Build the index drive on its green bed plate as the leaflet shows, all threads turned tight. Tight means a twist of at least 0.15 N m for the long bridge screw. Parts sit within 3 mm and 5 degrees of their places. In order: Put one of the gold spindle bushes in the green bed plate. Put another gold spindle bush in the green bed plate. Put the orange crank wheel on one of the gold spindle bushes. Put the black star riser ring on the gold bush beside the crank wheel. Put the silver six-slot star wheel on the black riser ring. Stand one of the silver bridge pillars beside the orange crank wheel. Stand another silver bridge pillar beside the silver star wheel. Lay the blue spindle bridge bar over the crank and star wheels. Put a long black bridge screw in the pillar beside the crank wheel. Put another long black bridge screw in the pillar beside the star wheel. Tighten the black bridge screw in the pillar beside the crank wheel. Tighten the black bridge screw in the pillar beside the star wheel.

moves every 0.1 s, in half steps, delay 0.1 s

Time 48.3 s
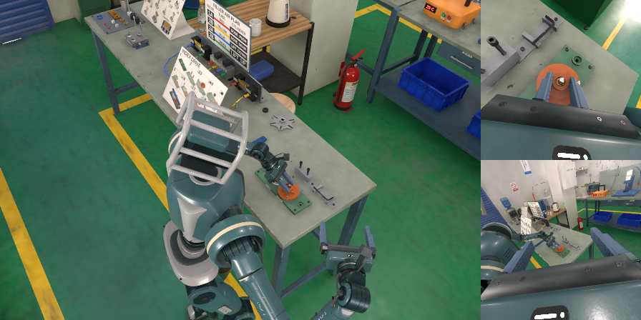C548 R572743412509513599600501491110e535803353 L556854532564571470458499409031e452824577

L500496502500462500500
L500500500500464498510
L500498500500478498508
hold
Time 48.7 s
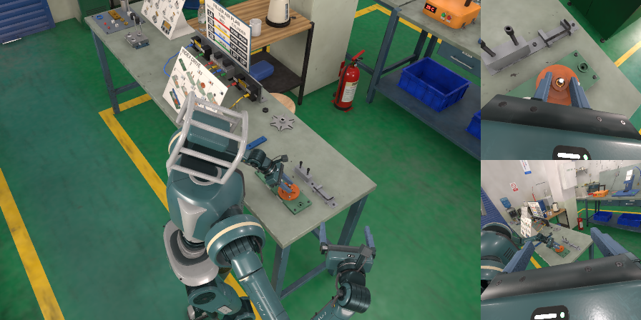C548 R571743412509513599600501491110e535803353 L556853532570570486481500402039e451831570

hold
L498504500500504502500
L498502499500516502500
L500502498500530500500
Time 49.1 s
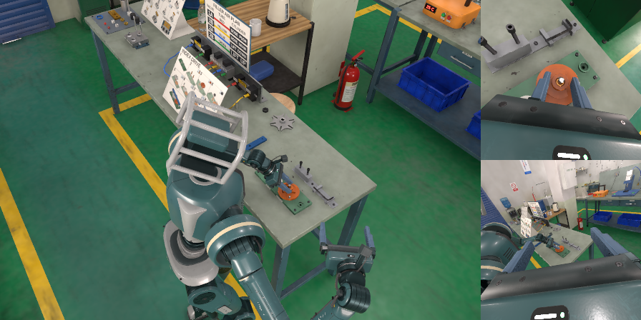C548 R571743412509513599600501491110e535803353 L556853532568571483477500403039e451830572

L500502498500536500500
L500500498500536500500
L500498498498538500500
L498500499498538500500
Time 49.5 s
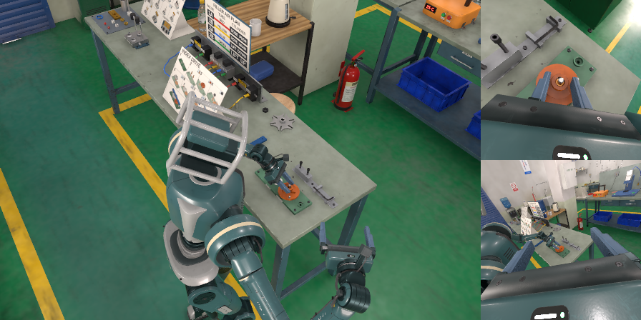C548 R571743412509513599600501491110e535803353 L556854532561571465452499413039e453822579

L498500499500536500500
L498500499500534500500
L500498498500522500500
hold
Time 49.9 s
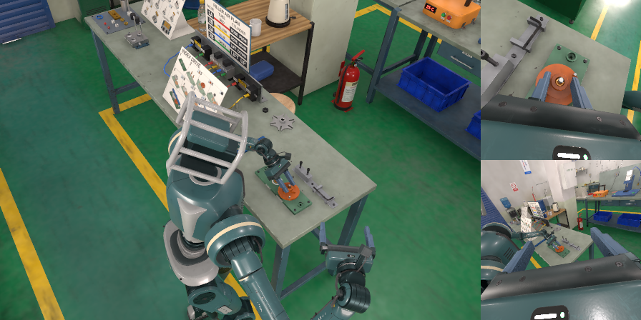C548 R572743412509513599600501491110e535803353 L555854531552571452433499426039e456818582

L500500500500502500500
L500500500500500500461
hold
hold
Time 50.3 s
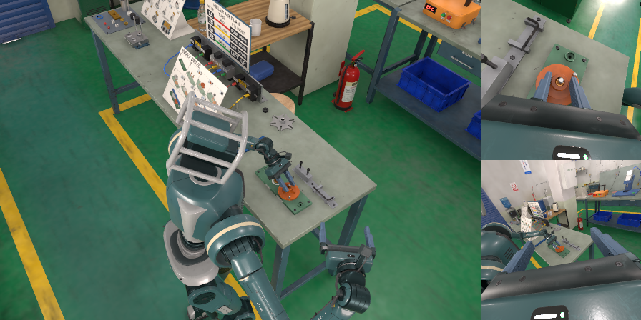C548 R572743412509513599600501491110e535803353 L555854532552571452433500426032e456818582

hold
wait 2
L500500500500486500500
L500500500500472500500
L500500502500464500500
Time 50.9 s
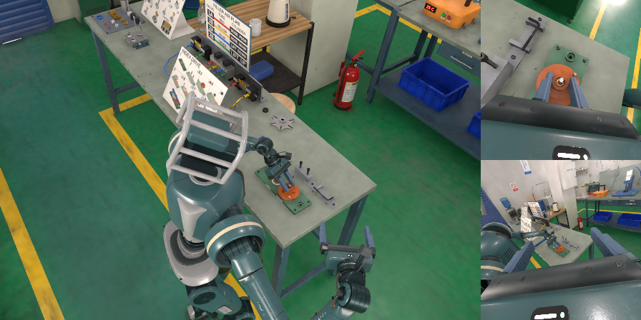C548 R571743412509513599600501491110e535803353 L555854532555571456438500421032e454819582

L500500502500462500500
L500500502500462500500
L500500502500462500500
L500502500498462500500
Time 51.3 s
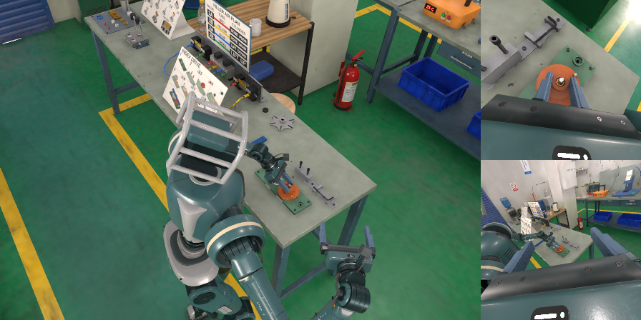C548 R571743412509513599600501491110e535803353 L555853532565571473462500408032e452825577

L500502500498464500500
L500502500500470500500
L500502500500478500500
hold
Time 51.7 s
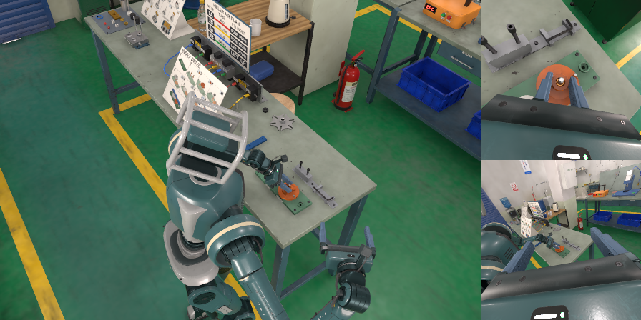C548 R571743412509513599600501491110e535803353 L556853532570571489485500401032e451831570

hold
hold
L500500500500494500500
L500500500500490500500
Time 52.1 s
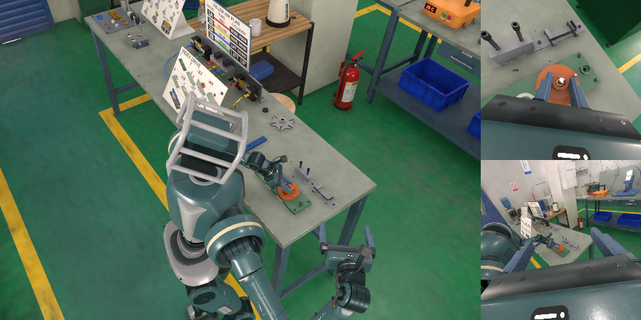C548 R571743412509513599600501491110e535803353 L556853533570571492489500401032e452832569

hold
hold
L500500500500500500510
L500500500500500500508
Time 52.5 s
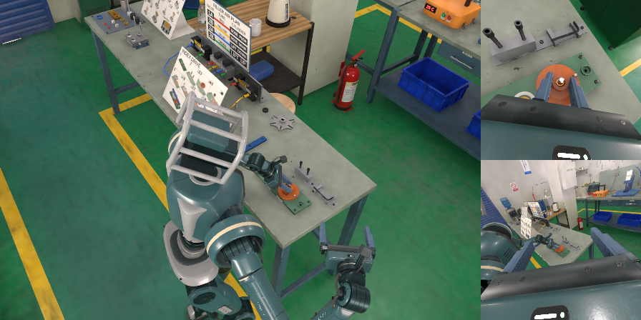C548 R571743412509513599600501491110e535803353 L556853533570571494492500400037e452833568

L500500500
hold
L498496500
L490478509500498500500
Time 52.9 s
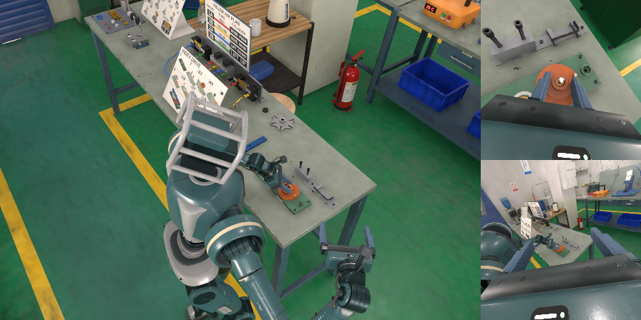C548 R571743412509513599600501491110e535803353 L556853532570571494492500400040e452833568

L481462523500496500503
L480466559501488498500
L482484593501480498506
L483496612501476498500e451456533
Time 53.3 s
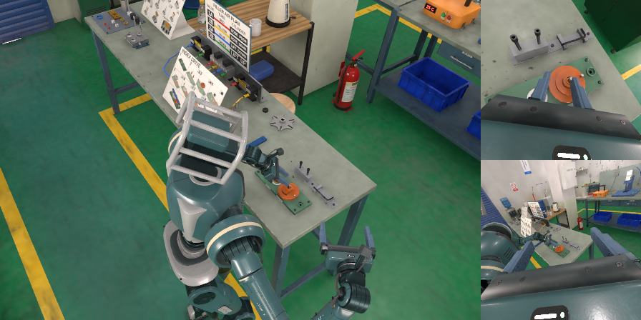C548 R571743412509513599600501491110e535803353 L552847544571570501501500400040e446828573

L483502614501474496509e452456529
L484504615503474495500
L484504615503474495511
L484504615503474495500
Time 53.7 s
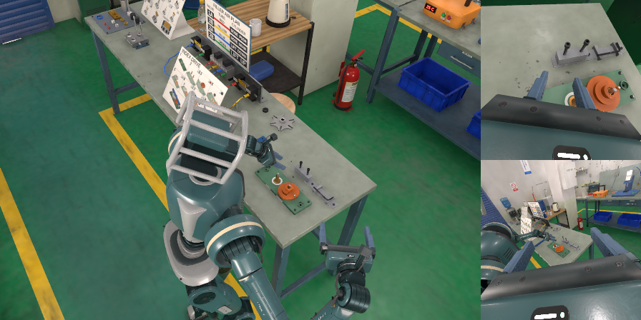C548 R571743412509513599600501491110e535803353 L548848569572568515520501402051e436819578

L484504615503474497503
L484504615503474497500
L484504615503474495500
L481504614503474495500e489486505
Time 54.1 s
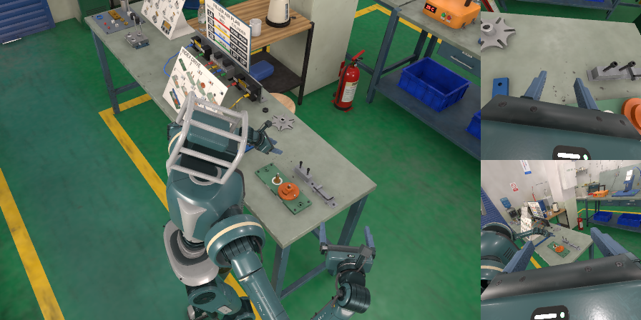C548 R571743412509513599600501491110e535803353 L545849593570565530538502407054e432815580

L481504614503474497505e496488507
L481504614501474498500e503494505
L481504614501474496500e509502502
L481504614503474495500e513504503
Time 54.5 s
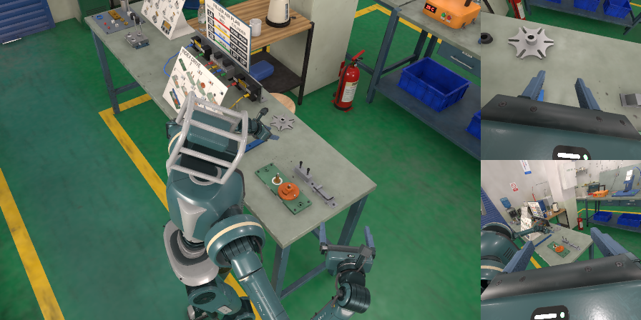C548 R571743412509513599600501491110e535803353 L541850618564563543555501416059e432813581

L481504614503474495500e519506503
L481504614503474497500e526506506
L481504612503474497500e533506506
L481504612503474495500
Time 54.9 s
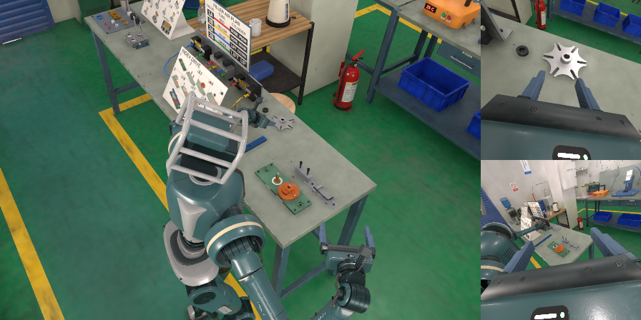C548 R571743412509513599600501491110e535803353 L537851643557561556570501428059e437814582

L480504610503474495500
L482504599501476498500
L486504582501482498500
L491502556501488498500
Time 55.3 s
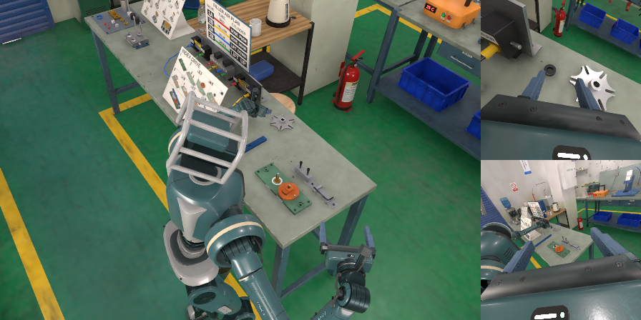C548 R572743412509513599600501491110e535803353 L534852664548558565581500441059e447815584

L495502530502492500500
L499500513
hold
hold
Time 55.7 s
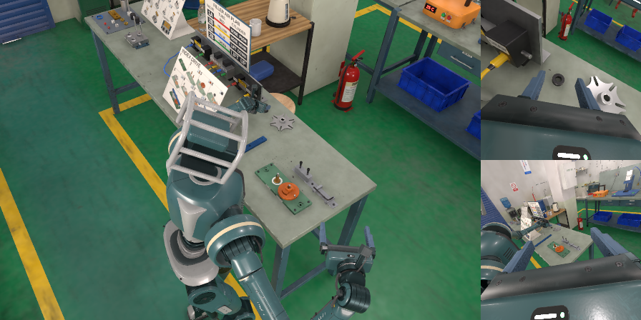C548 R571743412509513599600501491110e535803353 L533852668546558567583500444059e450815584

hold
L506520509500500500490
L513540519500500500485
L518548522
L516546521
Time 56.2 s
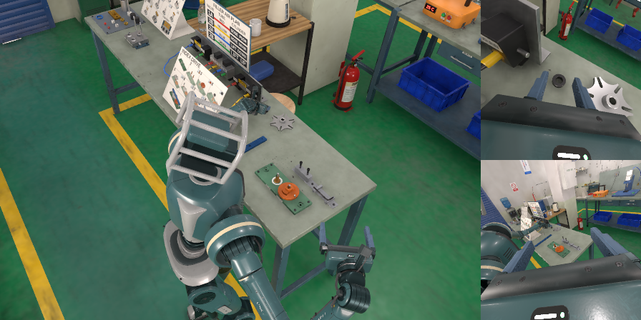C548 R572743412509513599600501491110e535803353 L535858672546558567583500444044e456817583

L512534516
L506520509
L503508503
hold
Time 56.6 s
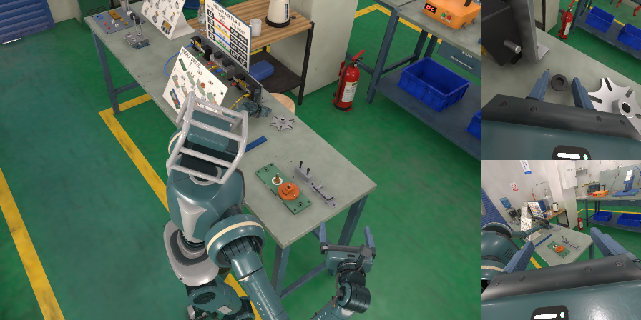C548 R571743412509513599600501491110e535803353 L537864674546558567583500444044e462817583

hold
L500500500500500500460
L500500500500500500460
L500500500500500500461
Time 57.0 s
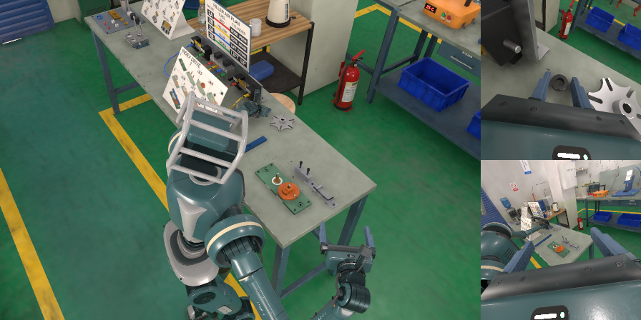C548 R571743412509513599600501491110e535803353 L537863674546558568583500444032e462817583

hold
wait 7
L499502502
hold
hold
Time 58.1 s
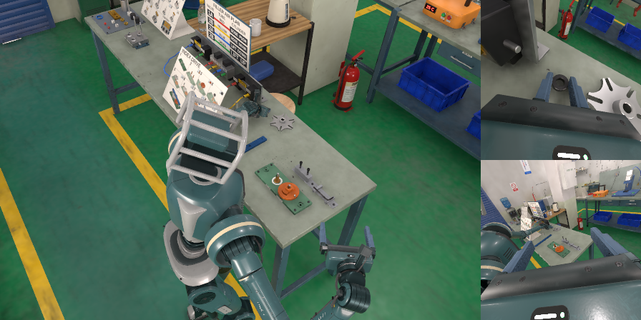C548 R571743412509513599600501491110e535803353 L537863674546557568583500444031e462817583

hold
L500476492500502500500
L503454479500506500500
L505452447500514500500
L509468411500524500500
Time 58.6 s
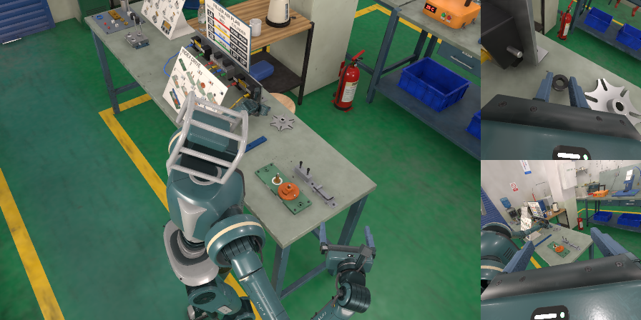C548 R571743412509513599600501491110e535803353 L537857671548557566581500441031e454816584

L510480392500530500500
L512484386500532498500
L512488386498532499500
L512488386498532500500e442474500
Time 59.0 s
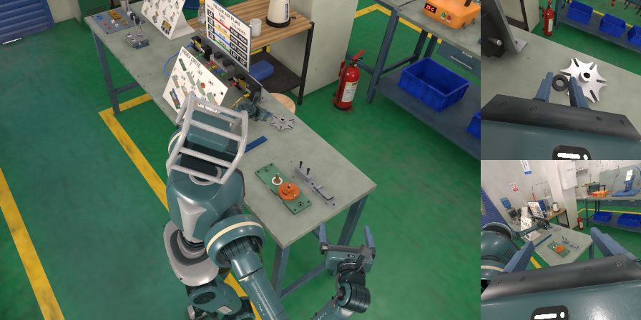C548 R571743412509513599600501491110e535803353 L539853648561557555567500426031e438814583

L510488384500532500500e451472502
L510488384500532500500e456474499
L510488384500532500500e465476499
L510488384500532500500e471478501
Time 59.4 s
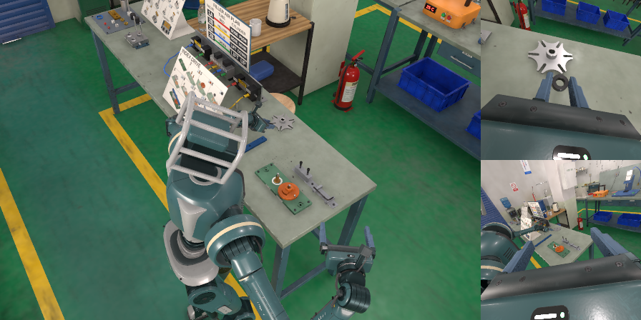C548 R571743412509513599600501491110e535803353 L541850624572558539548500412031e429809582

L510488384498530499500e475482500
L508488385498530500500e482482502
L508486385500532500500e488482503
L508488385500532500500e493486504
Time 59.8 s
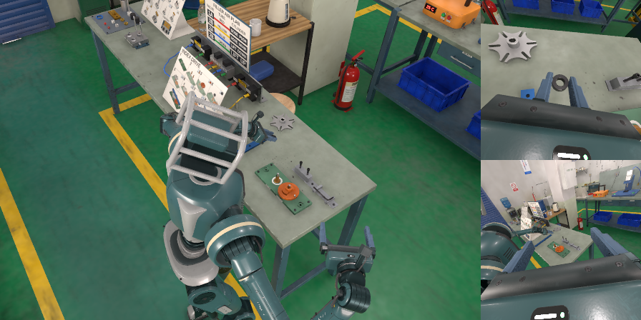C548 R571743412509513599600501491110e535803353 L542848599578558523528500404031e425806582

L508488383500532500500e499490504
L506488383500532500500e503494505
L506486385498532499500e510496506
L507488387498530499500e518502506
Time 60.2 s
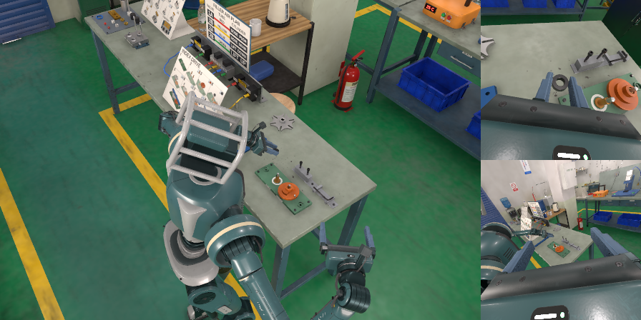C548 R571743412509513599600501491110e535803353 L543845574582558504505500400031e425805583

L506490391500528500500
L504492402500526500500
L503504431500520500500
L501516463500510500500
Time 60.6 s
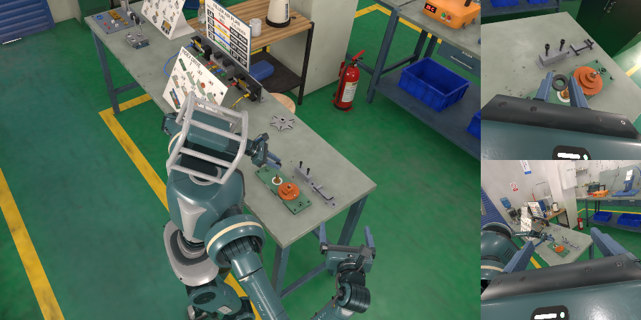C548 R571743412509513599600501491110e535803353 L544843552581557488485499401031e429808583

L500516485498504500500
L499508496
hold
hold
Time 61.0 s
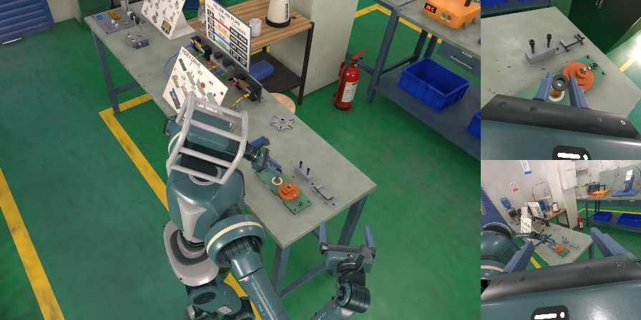C548 R571743412509513599600501491110e535803353 L544845549580557485482499402031e429810582

L500502500502500500500
L498506500
L498516500
L500522500
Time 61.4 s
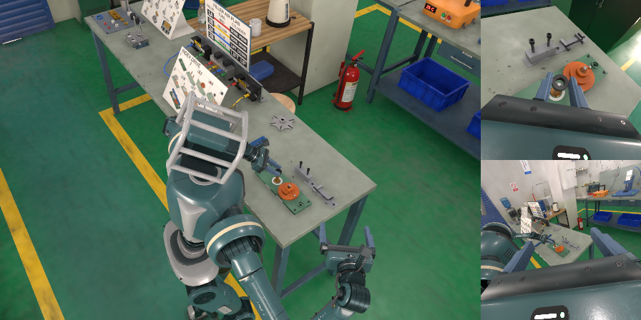C548 R571743412509513599600501491110e535803353 L544847549581557485482500402031e429811581

L500524500
L500522500
L500518500
L500514500
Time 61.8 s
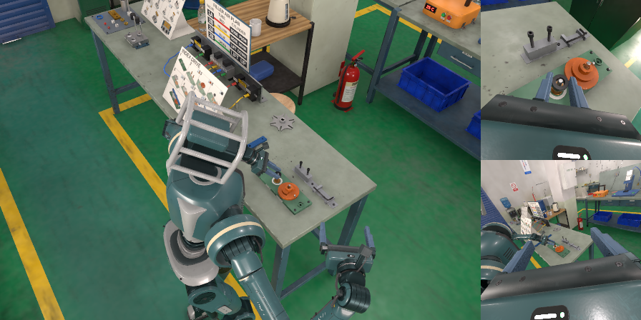C548 R571743412509513599600501491110e535803353 L544851549581557485482500402031e429813580

L500508500
hold
hold
hold
L500518500
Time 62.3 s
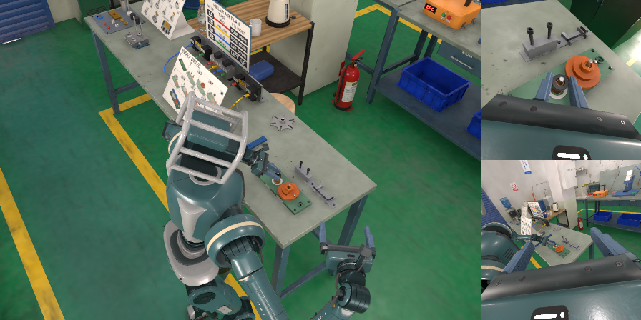C548 R571743412509513599600501491110e535803353 L544852549581557485482500402031e429814579

L500536500
L500536500
L500522500
L498510500
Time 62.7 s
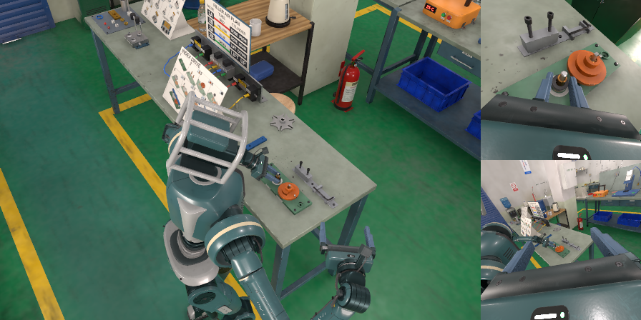C548 R571743412509513599600501491110e535803353 L544859549581557485482500402031e428817577

L498504500
hold
hold
L500504500500500502510
L500504500500500502509
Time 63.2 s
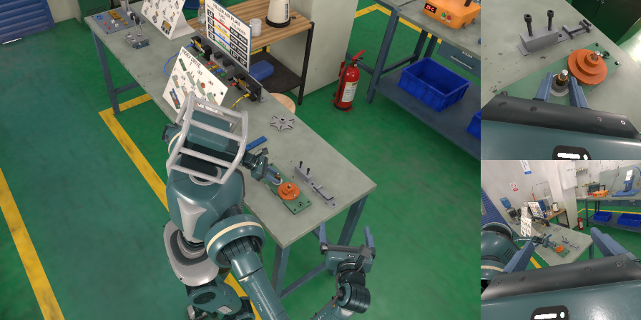C548 R571743412509513599600501491110e535803353 L544859549581557485482500402031e428817577

hold
hold
L493486504
L482464511e485462520
